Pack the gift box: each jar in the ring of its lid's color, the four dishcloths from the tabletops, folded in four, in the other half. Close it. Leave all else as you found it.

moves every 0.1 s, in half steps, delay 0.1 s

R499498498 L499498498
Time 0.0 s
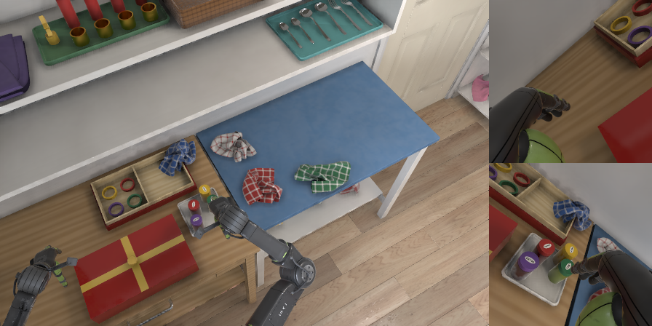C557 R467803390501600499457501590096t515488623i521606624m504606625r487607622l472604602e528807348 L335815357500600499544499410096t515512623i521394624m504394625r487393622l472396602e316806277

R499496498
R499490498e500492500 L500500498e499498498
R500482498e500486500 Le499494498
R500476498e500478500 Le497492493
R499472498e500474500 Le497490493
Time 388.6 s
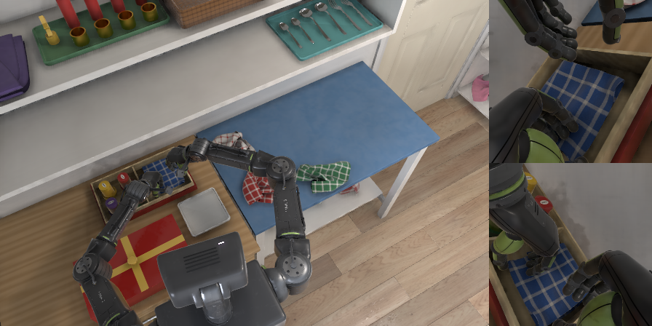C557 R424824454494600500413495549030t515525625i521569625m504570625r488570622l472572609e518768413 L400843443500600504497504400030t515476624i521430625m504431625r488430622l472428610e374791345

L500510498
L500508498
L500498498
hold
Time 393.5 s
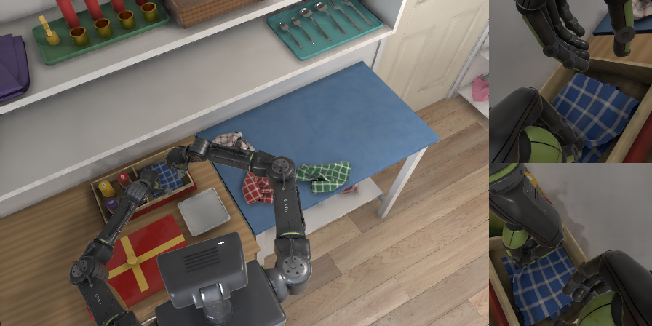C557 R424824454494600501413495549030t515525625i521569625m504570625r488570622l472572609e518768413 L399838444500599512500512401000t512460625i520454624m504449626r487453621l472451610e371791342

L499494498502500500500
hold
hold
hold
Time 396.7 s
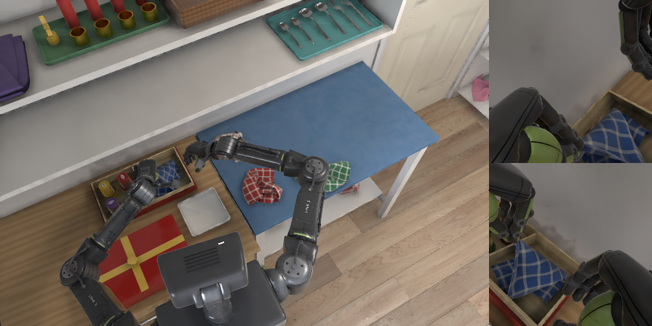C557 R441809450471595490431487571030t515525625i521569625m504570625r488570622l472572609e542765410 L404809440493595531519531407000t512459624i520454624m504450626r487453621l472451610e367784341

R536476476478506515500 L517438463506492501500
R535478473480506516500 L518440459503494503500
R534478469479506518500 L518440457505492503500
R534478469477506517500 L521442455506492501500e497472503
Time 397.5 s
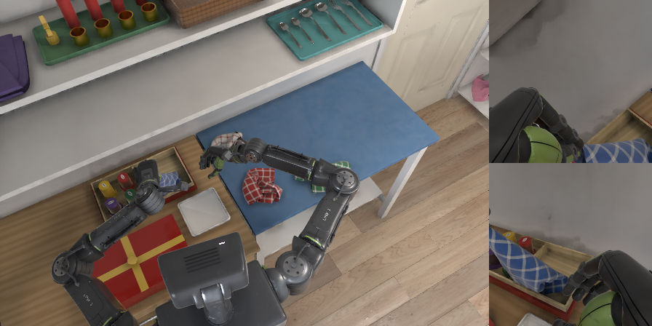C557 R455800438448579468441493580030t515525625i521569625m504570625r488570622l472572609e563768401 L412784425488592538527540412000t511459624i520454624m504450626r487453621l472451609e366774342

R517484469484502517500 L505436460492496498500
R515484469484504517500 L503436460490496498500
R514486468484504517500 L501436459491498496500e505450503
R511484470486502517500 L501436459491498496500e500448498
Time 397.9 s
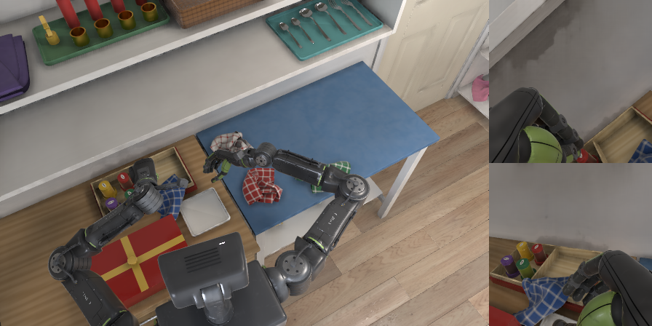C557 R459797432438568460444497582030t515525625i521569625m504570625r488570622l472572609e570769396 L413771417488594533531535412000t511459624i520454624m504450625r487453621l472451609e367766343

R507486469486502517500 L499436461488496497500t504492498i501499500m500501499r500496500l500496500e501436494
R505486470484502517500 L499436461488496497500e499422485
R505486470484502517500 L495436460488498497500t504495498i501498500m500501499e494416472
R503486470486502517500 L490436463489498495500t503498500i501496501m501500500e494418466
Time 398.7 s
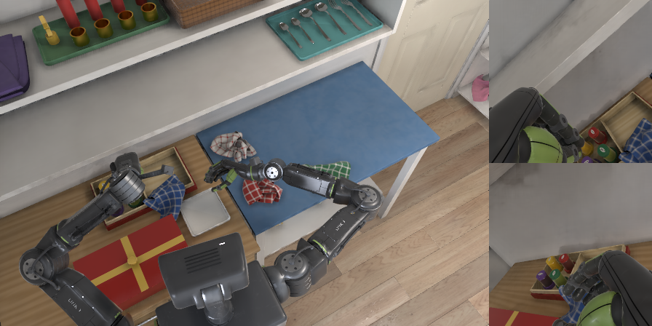C557 R460790418421538452448501585030t515525625i521569625m504570625r488570622l472572609e578772388 L411743400493599516536517408000t512460624i521453625m504449626r487449621l472447610e365736333

R490490471492502515500 L478446472489500495500e505448462
R491492477493502513500 L481454477491500496500t502497499e507460469
R494494482494500509500 L484466482492500498500e506474481
R497496487497500505500 L489476487
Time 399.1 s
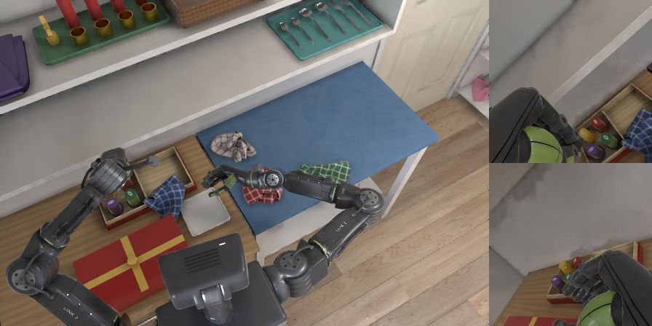C557 R459788413417527451449500586030t515525625i521569625m504570625r488570622l472572609e580773386 L407732394497600508536509407000t512460624i521452625m504450626r487449621l472447610e366724325

R497496493499500504500 L494486492498500500500t502496499
hold
R499498498500500500500 L499498496
hold
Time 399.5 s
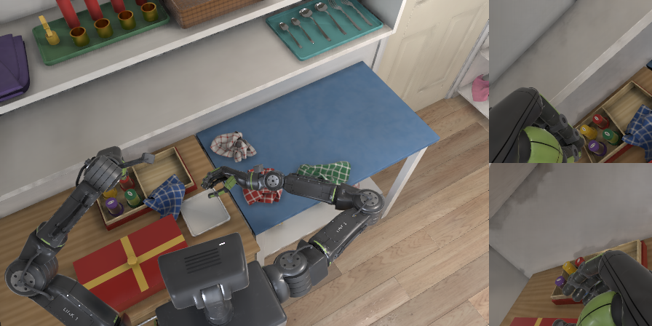C557 R458788412416524451449500586030t515525625i521569625m504570625r488570622l472572609e580774386 L406730393497600506536507407000t512460624i521452625m504450626r487449621l472447610e367722324

Lt502497499
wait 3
L497500497t502496499
hold
hold
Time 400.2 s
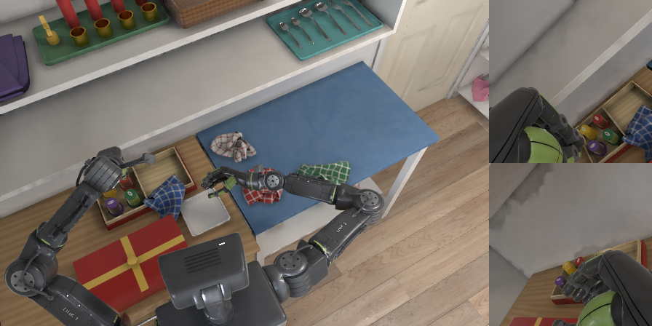C557 R458788412416524451449500586030t515525625i521569625m504570625r488570622l472572609e580774386 L406730393497600506536507407000t512460624i521453625m504450626r487449621l472447610e367723324

hold
hold
Lt501497499
hold
hold
hold
hold
Lt502496499
hold
hold
Li501497501
hold
hold
Lt501497499
hold
hold
hold
Li500498500
hold
Lt502496499
hold
hold
hold
Lt501497499
hold
hold
hold
Lt502496499
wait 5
Li501497501
Lt501497499
hold
Lt501497499
Li500498500
Lt501496499
hold
hold
hold
Lt502497499
hold
hold
Lt501496499
hold
hold
hold
Lt501497499
L499500496i501496501
L499512498502500500500t501503500i501491502m500495500r500494501l499494501
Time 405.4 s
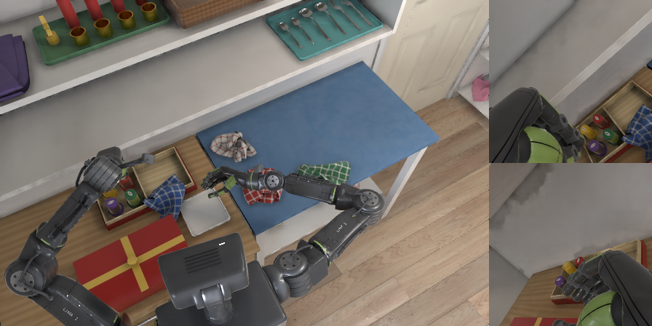C557 R458788412416524451449500586030t515525625i521569625m504570625r488570622l472572609e580774386 L406730393497600506536507407000t512460624i522452625m504450626r487449621l472447610e367723324

L496530499504502501500t501515501i503480503m500488501r500488501l499487501
L494550501504502501500t501522500i502474501m500480500r500477501l500479500
L492566500506504501500t501520500i501477500r500482500l501486499
L492574500508504502500t501511499i499486497m500487499
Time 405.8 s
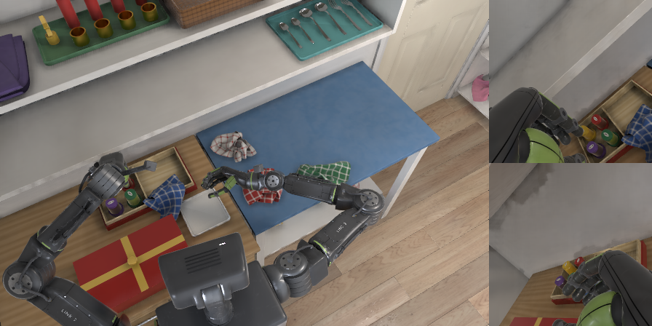C557 R458788412416524451449500586030t515525625i521569625m504570625r488570622l472572609e580774386 L405738394496600509535510407025t513475624i524434628m504435626r487433622l471431610e364726323

L491574502508504502500t501504500i498494498r500495499l501494499
L493574503508504502500e474538488
L493574504508504502500i499500500r500499500
L490572508506504501500t501499500
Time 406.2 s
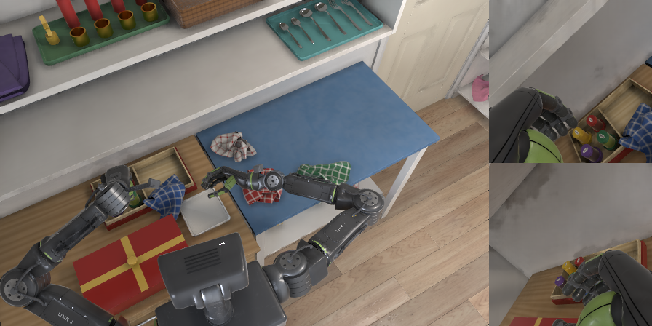C557 R458788412416524451449500586030t515525625i521569625m504570625r488570622l472572609e580774386 L403755395495599515532516407042t514482624i522425625m504426625r487425621l473424609e357736321

L488574509504506501500i499501500
L487574513504506501500
L486570515506506501500
L484570517506506501500e486538491
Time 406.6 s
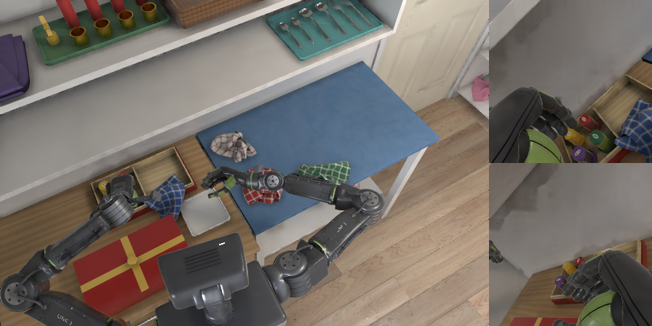C557 R458788412416524451449500586030t515525625i521569625m504570625r488570622l472572609e580774386 L401771399494598518528519406041t515481624i521425626m504426625r487425622l473423609e353745319

L484572517504506501500
L484570517504506501500
L486570517504506499500
L486566517506506499500
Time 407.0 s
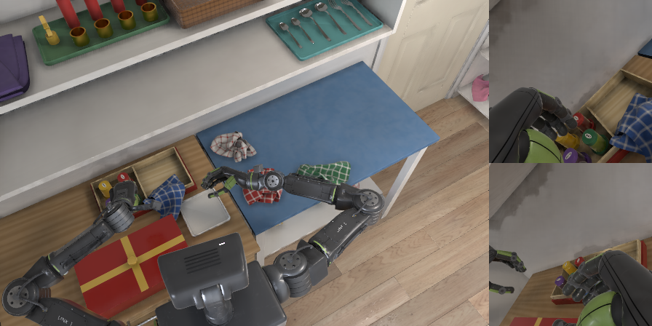C557 R458788412416524451449500586030t515525625i521569625m504570625r488570622l472572609e580774386 L398785402494598521524521405041t515481624i521425625m504426625r487425622l473423609e350754318

L486564515506504501500
L487552511504504501500
L489542510502504500500
L492530506e499512498
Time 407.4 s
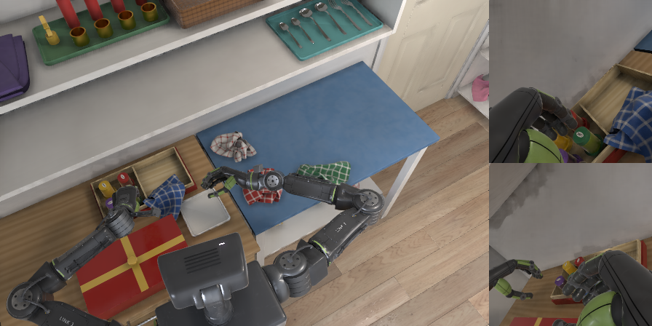C557 R458788412416524451449500586030t515525625i521569625m504570625r488570622l472572609e580774386 L394800407495597524520525405041t515481624i521425625m504426625r487425622l473423609e348763317

L495520503502502500500
L498508501
hold
hold
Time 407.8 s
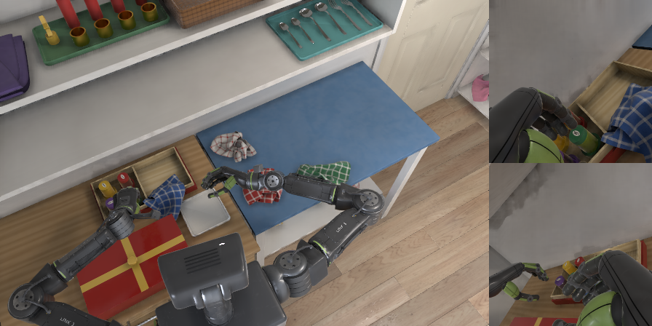C557 R458788412416524451449500586030t515525625i521569625m504570625r488570622l472572609e580774386 L394804408494597525519525405041t515481624i521425625m504426625r487425622l473423609e348765316

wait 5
L501502504498510500500t500495500i500505500m500505500r500505500l500505500
L499508512496522501500
L498516516494530501500
L498518518494532501500m501500500
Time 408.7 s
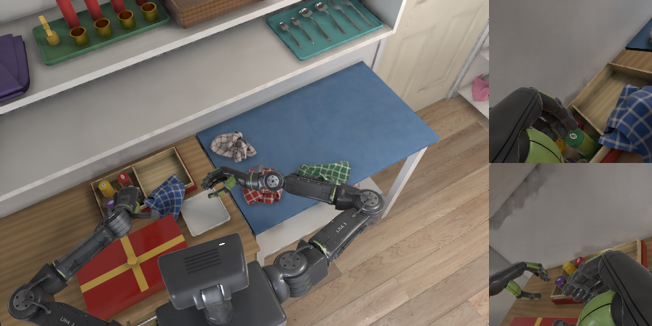C557 R458788412416524451449500586030t515525625i521569625m504570625r488570622l472572609e580774386 L394805409496597524511524404034t515478624i521429626m504429625r487429622l473427609e348765316

L500518518494534501500t501493499i500504499m500501500
L499516520494534501500t500499500i500502500
L499516520494534501500t500494499i500504499m500503499
L499516520495534503500t499503500i500498500m500499500
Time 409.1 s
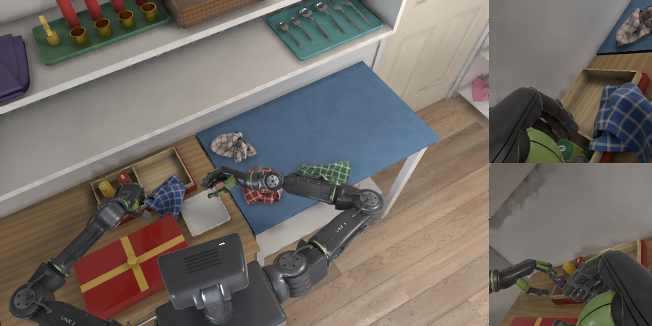C557 R458788412416524451449500586030t515525625i521569625m504570625r488570622l472572609e580774386 L394809414501598518487518403026t516473624i521433625m504431625r487430622l473428609e349765317

L500516518495534503500i500498500m500499500e512496521
L498516516494534501500t500503501e509504523
L498516516494534501500e513514525
L498518516493536503500
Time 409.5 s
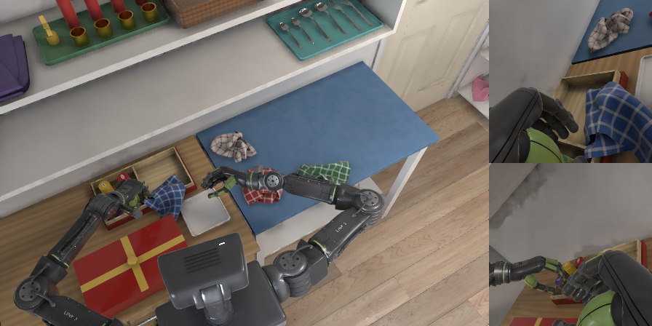C557 R458788412416524451449500586030t515525625i521569625m504570625r488570622l472572609e580774386 L394813418504599513463514408029t515475624i521431625m504431625r487430622l473428609e351765321

L500522518495536503500
L501526521495534503500
L500532518495534503500
L500534516497534505500
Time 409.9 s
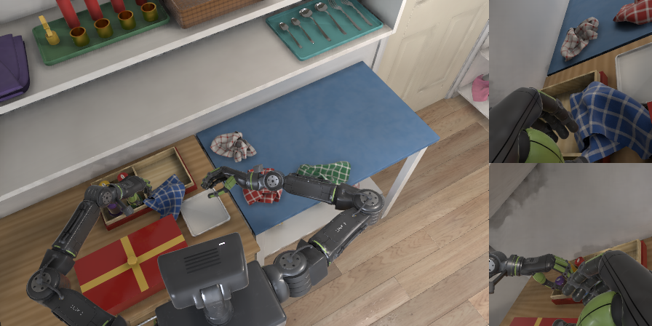C557 R458788412416524451449500586030t515525625i521569625m504570625r488570622l472572609e580774386 L394818422505600508443509419029t515475624i521431625m504431625r487430622l473428609e355771329

L501534515497534505500
L501530513497530503500
L500524508497524503500
L499516504500516502500
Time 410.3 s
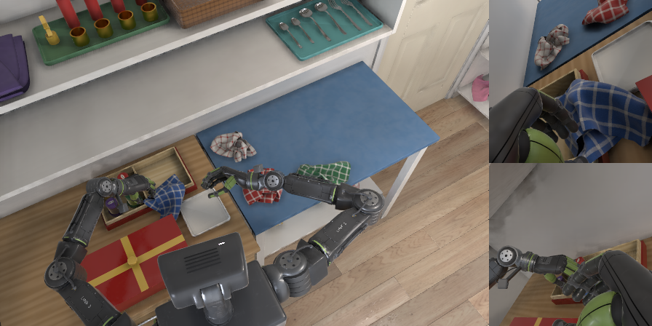C557 R458788412416524451449500586030t515525625i521569625m504570625r488570622l472572609e580774385 L394826426504600503422505437029t515475624i521431625m504431625r487430622l473428609e362776338

L500508500500508502500
hold
hold
hold
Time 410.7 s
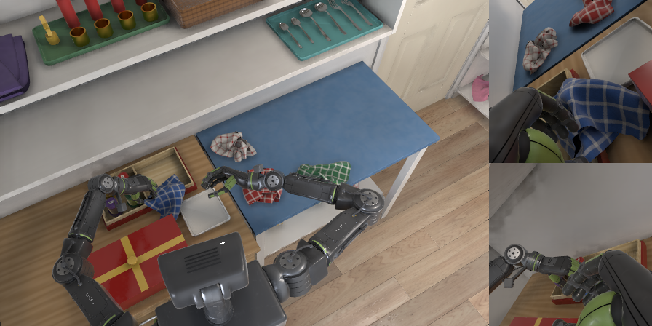C557 R458788412416524451449500586030t515525625i521569625m504570625r488570622l472572609e580774385 L394828427503600502418503443029t515475624i521431625m504431625r487430622l473428609e365778341

L496504499500498500500t500499500i500499500r500501500l500502500
L494512499500496500500t500494499i500502500m500501500
L495516497500496500500t500499500i500499500m500499500
L495512497500496500500t500495499i500502500m500501500r500501500
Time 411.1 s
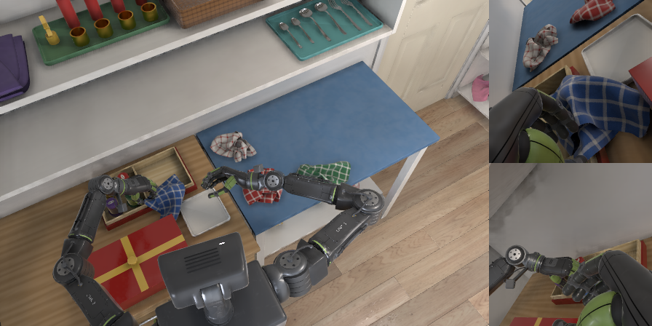C557 R458788412416524451449500586030t515525625i521569625m504570625r488570622l472572609e580774385 L393830427502600501419503442026t515473624i521431625m504431625r487431622l473429609e365778341

L497506497t500502500
Li500501500
hold
hold
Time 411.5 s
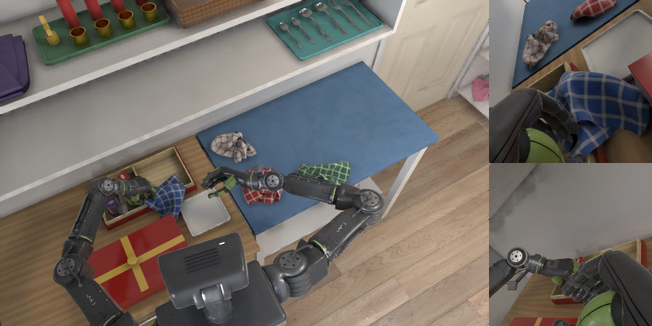C557 R458788412416524451449500586030t515525625i521569625m504570625r488570622l472572609e580774385 L393832427502600501419503441026t515473624i521432625m504432625r487432622l473430609e365779340

hold
L501504496
L501508496
L499510498
L499508498
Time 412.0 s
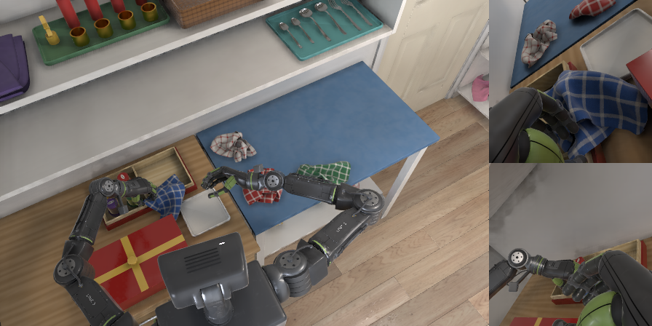C557 R458788412416524451449500586030t515525625i521569625m504570625r488570622l472572609e580774385 L393833427502600501419503441027t515474624i521432625m504432625r487432622l473430609e365780340

L499510498e502500500
L499498498e502500500
hold
Lt500501501
